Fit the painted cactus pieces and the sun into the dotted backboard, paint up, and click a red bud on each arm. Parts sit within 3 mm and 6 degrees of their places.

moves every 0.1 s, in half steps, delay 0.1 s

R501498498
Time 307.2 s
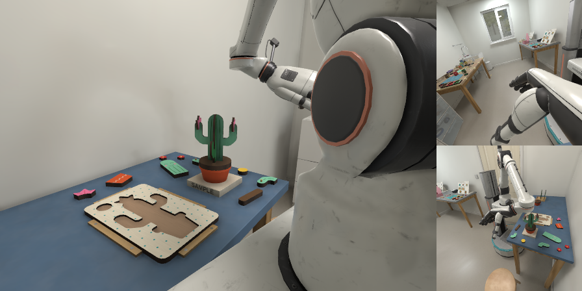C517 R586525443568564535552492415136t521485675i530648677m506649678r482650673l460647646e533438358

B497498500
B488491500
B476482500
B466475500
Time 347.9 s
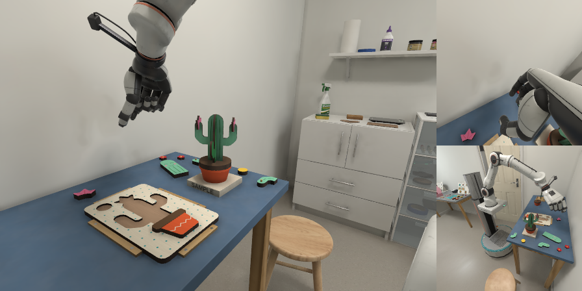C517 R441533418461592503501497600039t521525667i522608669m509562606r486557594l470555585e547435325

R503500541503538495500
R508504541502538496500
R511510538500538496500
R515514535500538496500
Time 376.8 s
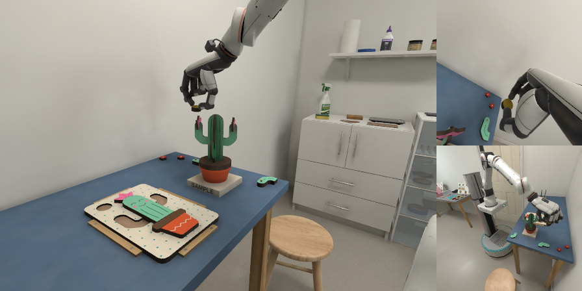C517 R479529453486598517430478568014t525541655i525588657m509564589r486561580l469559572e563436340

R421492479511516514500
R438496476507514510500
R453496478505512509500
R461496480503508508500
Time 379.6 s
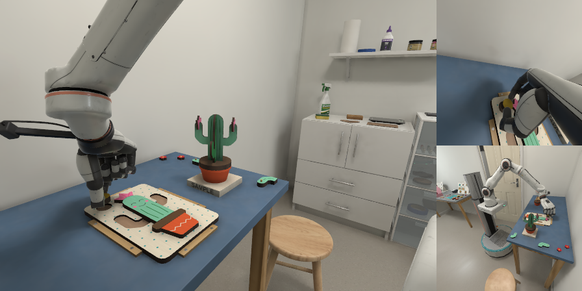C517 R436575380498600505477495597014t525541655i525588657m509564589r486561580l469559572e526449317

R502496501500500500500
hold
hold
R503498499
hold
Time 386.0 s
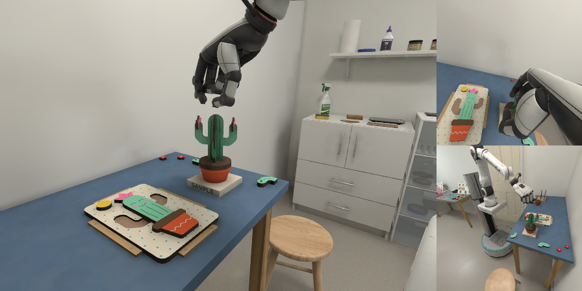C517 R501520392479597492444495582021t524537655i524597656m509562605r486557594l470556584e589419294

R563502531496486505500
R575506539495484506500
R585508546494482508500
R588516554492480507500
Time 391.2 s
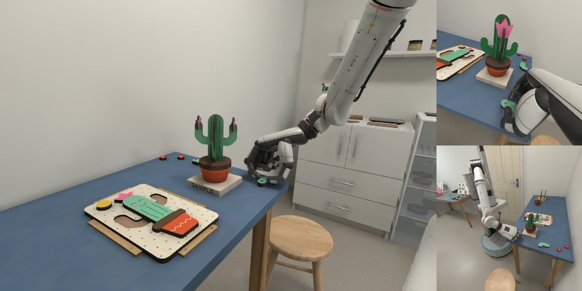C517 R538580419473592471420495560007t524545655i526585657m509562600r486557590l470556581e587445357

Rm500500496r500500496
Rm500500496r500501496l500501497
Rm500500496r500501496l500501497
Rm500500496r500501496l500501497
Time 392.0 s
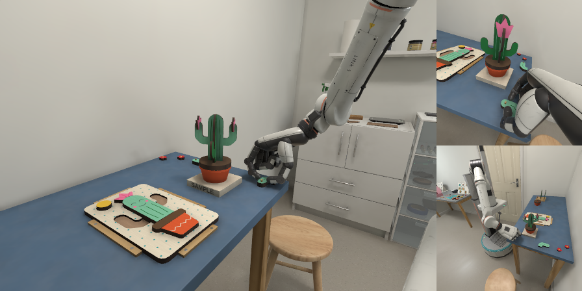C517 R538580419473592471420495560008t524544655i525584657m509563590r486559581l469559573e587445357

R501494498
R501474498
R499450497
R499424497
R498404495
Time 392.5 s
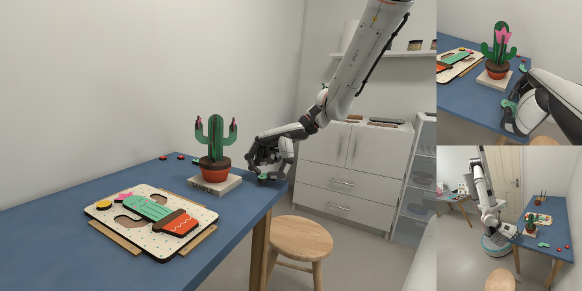C517 R537573419473592471420495560009t524544655i525584657m509564589r486560580l469559573e587440351

R496394494500500500500
R494388493
R492390488500504500500
R490394482498508499500
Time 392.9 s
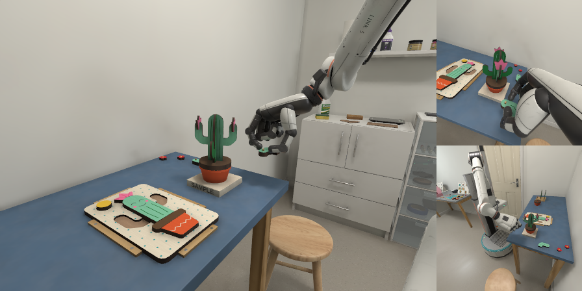C517 R537550418473592473421495561009t524544655i525584657m509564589r486560580l469559573e587429336

R485394475497512501500
R477398469497516501500
R466412458498524499500
R456426451500530500500
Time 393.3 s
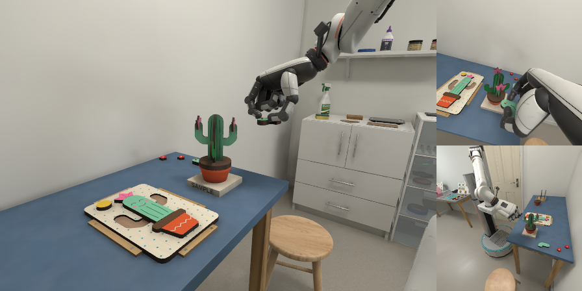C517 R532528412470592475429495570009t524544655i525584657m509564589r486560580l469559573e587421315

R452444451500534500500
R448462454500534500500
R449478459500534500500
R451486464500534500500
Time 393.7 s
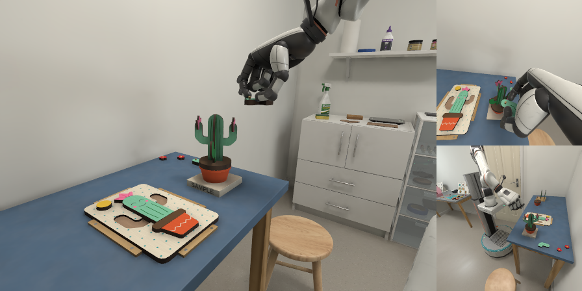C517 R521517403465592484449495586009t524544655i525584657m509564589r486560580l469559573e589419294

R455490473500532500500
R460494477500528500500
R466496482499522502500
R471496487499518502500
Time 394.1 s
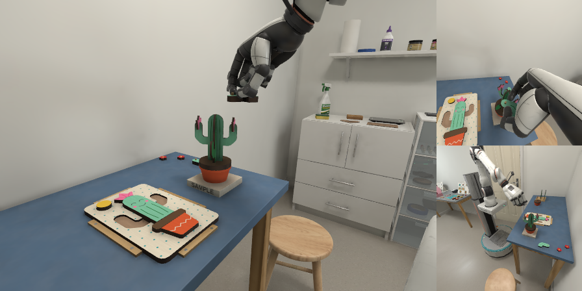C517 R511516397462592492470495595009t524544655i525584657m509564589r486560580l469559573e593419287

R475498488500516500500
R477500487500516500500
R476498489500516500500
R476498491500516500500
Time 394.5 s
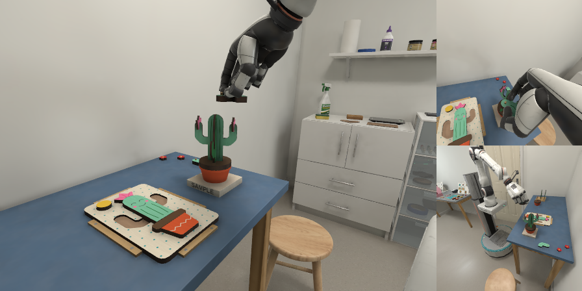C517 R506516395461592497483496598009t524544655i525584657m509564589r486560580l469559573e594419286

R476500491500516500500
R475502488500518500500
R472502489500518500500
R466504489500522500500
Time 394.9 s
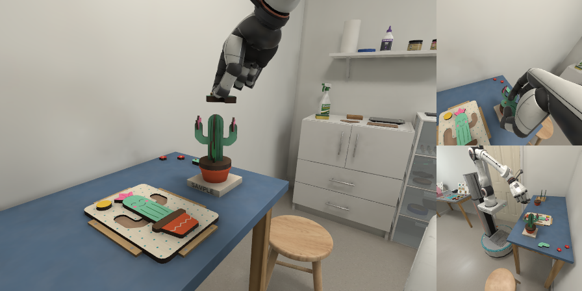C517 R500516393461592502495495600009t524544655i525584657m509564589r486560580l469559573e594419288

R459510488500526500500
R453518487500530500500
R445534490500532500500
R438552491500534500500
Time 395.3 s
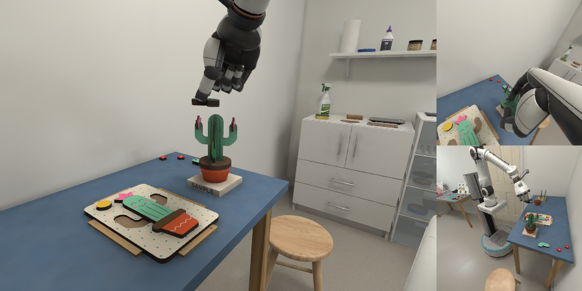C517 R490519391462592511516495599009t524544655i525584657m509564589r486560580l469559573e586419296

R439574494500534500500
R444586498500530500500
R451596502501526503500
R459598503501522503500
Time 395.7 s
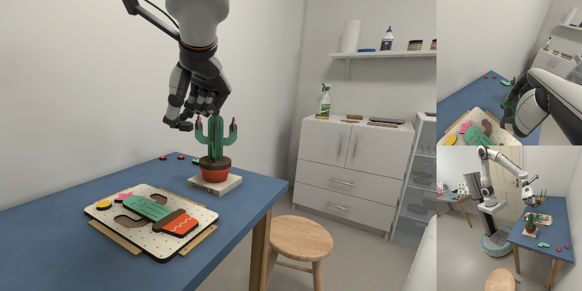C517 R477536391466592520540495592009t524544655i525584657m509564589r486560580l469559573e563424307

R463598503500518500500
R464598506500518500500
R471594506499516502500
R476592504499514502500
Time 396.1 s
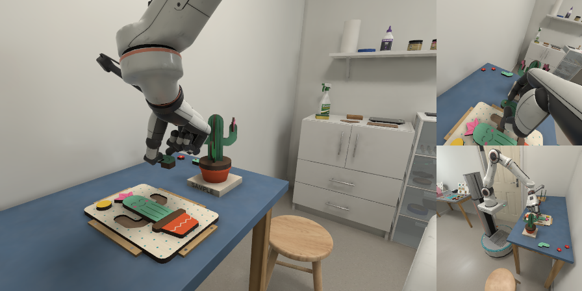C517 R468558392470592525553495584009t524544655i525584657m509564589r486560580l469559573e542435315

R483572503502508501500
R490548502502504501500
R499522502
hold
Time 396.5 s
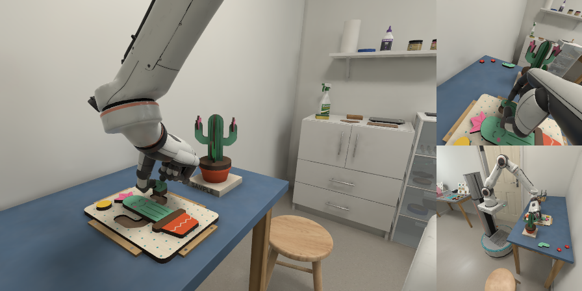C517 R465572393471592527558495581009t524544655i525584657m509564589r486560580l469559573e534442317

hold
hold
hold
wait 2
R504498502
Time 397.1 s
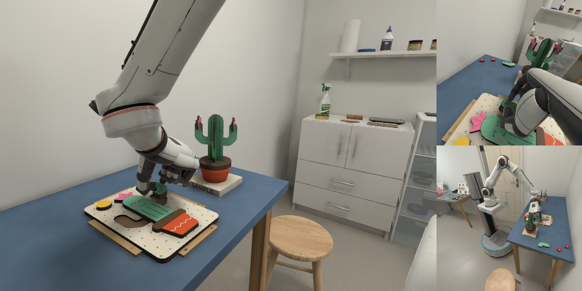C517 R465572393471592527558495581009t524544655i525584657m509564589r486560580l469559573e533442318

hold
hold
hold
R502506501t500510496i502490494r499501499
R500516504500498500500
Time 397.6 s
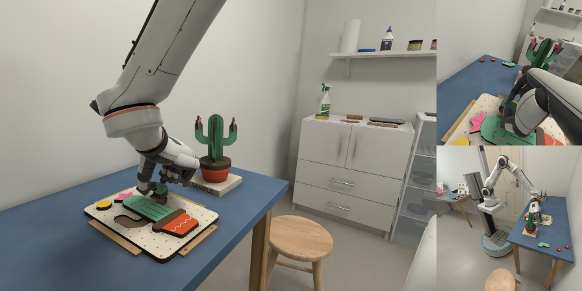C517 R465573393471592527558495581009t524544655i525584657m509564589r486560580l469559573e533443318

R500516504
R500510500
R502506496
R502506496
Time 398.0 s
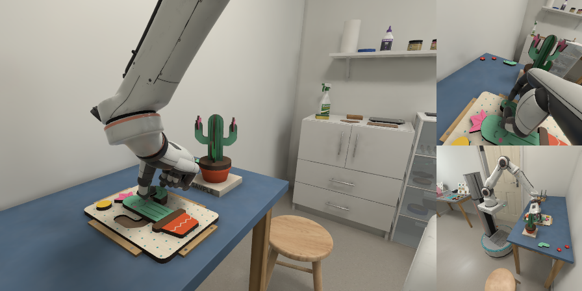C517 R464576394471592526557495582009t524544655i525584657m509564589r485561579l469559572e532444319

R503506497
R503506499
R503506499
R502504501
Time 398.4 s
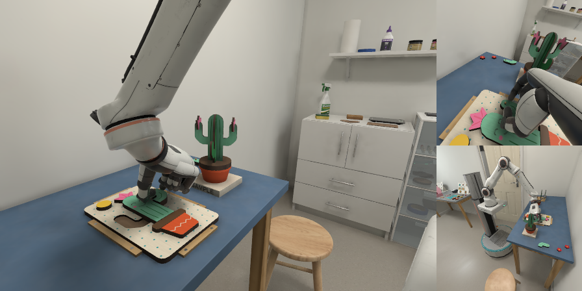C517 R464578393471592526558495582009t524544655i525584657m509564589r485561579l469559572e531445319

hold
hold
Rt500508497i501493497
Rt500503499i500498499
Rt500499500i500501500
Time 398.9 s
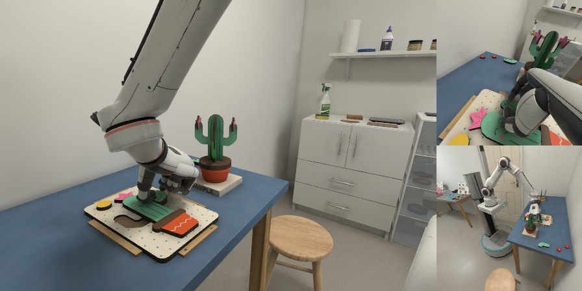C517 R464578393471592526558495582009t524544655i525584657m509564589r485561579l469559572e531446319

Rt500498500
Rt500497500i500502500
Rt500496500i500503500
hold
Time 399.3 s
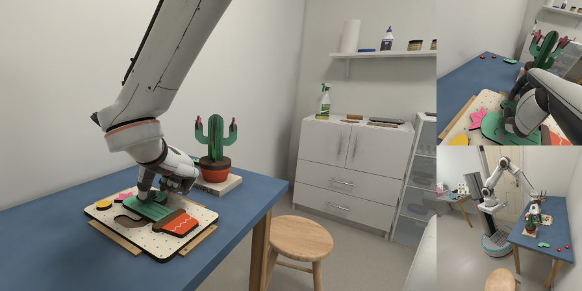C517 R464578394471592526558495582011t524543655i525586657m509564589r485561579l469559572e531446319

Rt500497501
hold
Rt500498501r501500500l499500500
R503496499
R503488499t499498500
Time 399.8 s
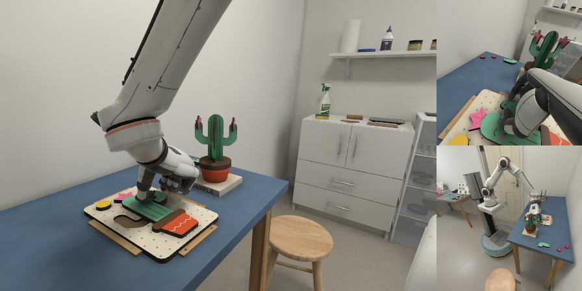C517 R464578394471592526557495582015t524540656i525588657m509564589r486561579l468559572e531445319

R503478499
R503470497t500503499i499502500m500498507r499500504l501500502
R507470494t501504499m500499508r499498505l502497505
R514472484m500500508r500497510l502497508
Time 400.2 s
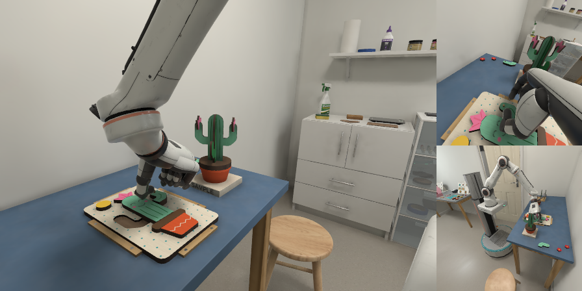C517 R465573393471592526558495582014t524541655i525589657m509562595r486560583l469558575e534442318

R522480477t501502500m500500508r500499506l501499504
R517488482m500499507r500500505l500500502
Rt500501500m500499505r500500503l500500502
Rm500500503r500500503
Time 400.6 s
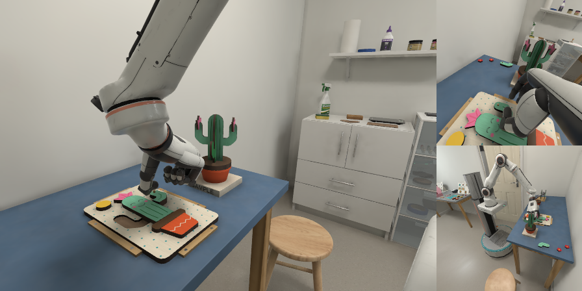C517 R468570389470592527557495582012t525543655i525590657m509562604r486558591l469556580e536439315

R502498501r500500503l501500502
Rr500499502l501500502 B501500500
Rl501500502 B509502500
Rl500500502 B524506500
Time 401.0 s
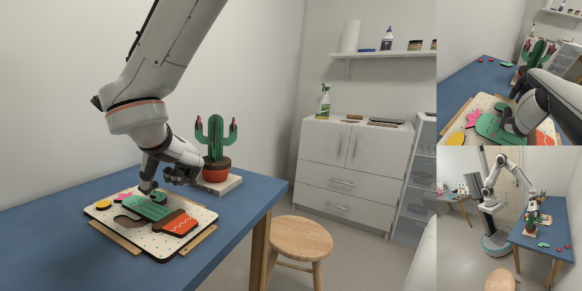C517 R467570390470592527558495582012t524543655i525590657m509562605r486557594l470556583e535439316

Rl500499502 B538510500
R497504503498500499500 B545512500
B547512500
B539509500
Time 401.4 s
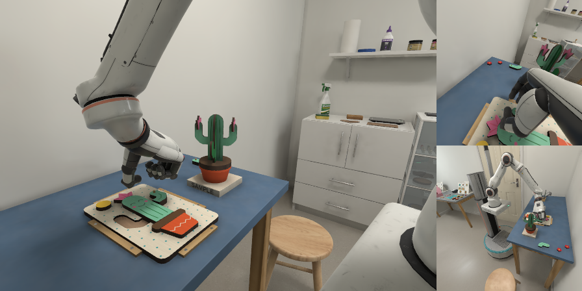C517 R450570400471592526557495582012t524543655i525590657m509562605r486557594l469555585e519439326

B526506500
B511503500
hold
hold
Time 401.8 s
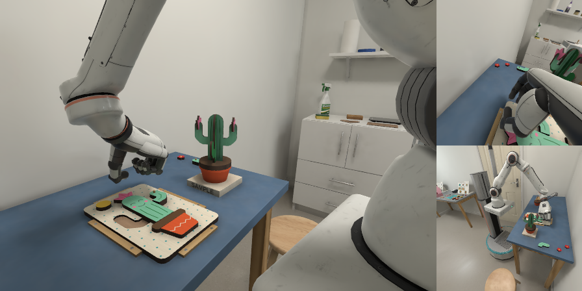C517 R445570404471592526558495582012t524543655i525590657m509562605r486557594l469555585e514439330

hold
hold
hold
hold
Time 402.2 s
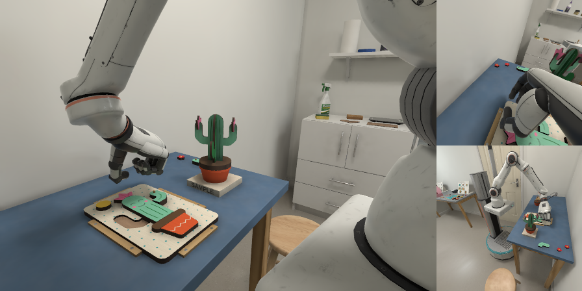C517 R445570404471592526558495582012t524543655i525590657m509562605r486557594l469555585e514439330

R502480514498500499500t500497500i500503500
R505464533497500497500t499492500i499508500
R510470564493500490500
R517488587491500487500
R528498597488502483500
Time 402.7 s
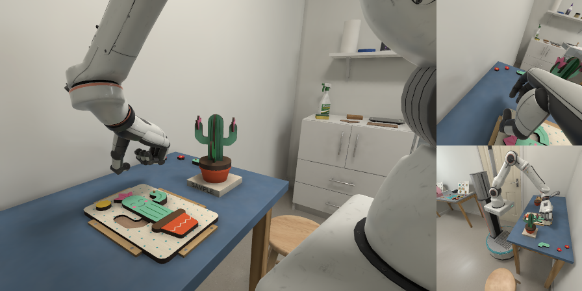C517 R446565414476594523557495582023t523536655i524598657m509562605r486557594l469555585e515440336

R538502590489502482500
R547502585489500482500
R555504582487500481500
R561504579488500479500
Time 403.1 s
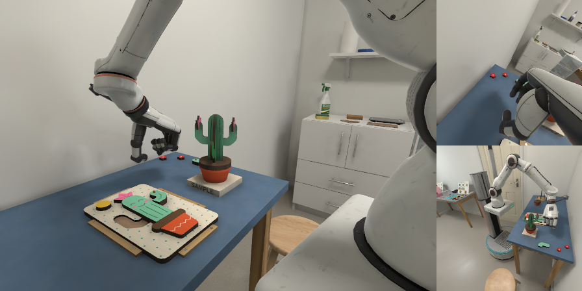C517 R455566434489599512557496582023t523535655i524598657m509562605r486557594l469555585e515446347

R568506573488502479500
R572506564489502482500
R577506557489500482500
R581506548490500482500
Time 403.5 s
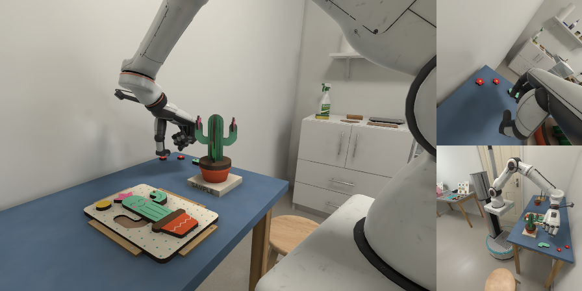C517 R471568449505600501557496582023t523535655i524598657m509562605r486557594l469555585e517451357

R583506536492500483500
R569508523495500487500
R551510513495500491500
R529508504498500495500
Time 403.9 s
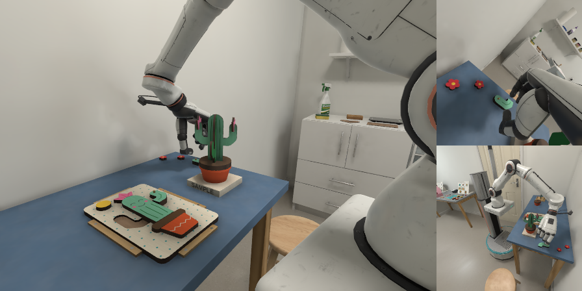C517 R488570456516599495556496582023t523535655i524598657m509562605r486557594l469555585e521453362

hold
hold
hold
hold
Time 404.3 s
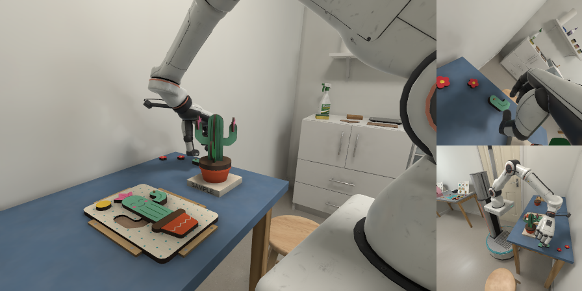C517 R490571456517598494556495582023t523535655i524598657m509562605r486557594l469555585e521453362

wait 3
R501498498
hold
hold
R499516502500502500500
R499532506
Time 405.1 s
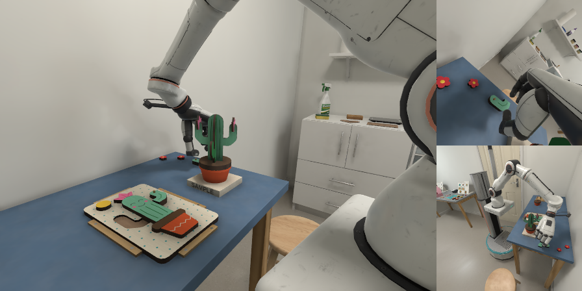C517 R490572456517598494557495582023t523535655i524598657m509562605r486557594l469555585e520454363

R500536509500502500500
R500526509
R500522504
R502522501
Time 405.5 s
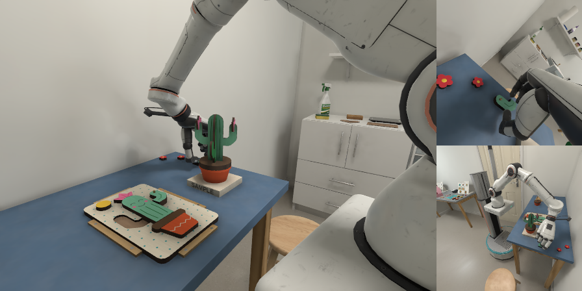C517 R490579458517598494558495582023t523535655i524598657m509562605r486557594l469555585e518459366

R503520499
R501516498
R501512498
R501508498
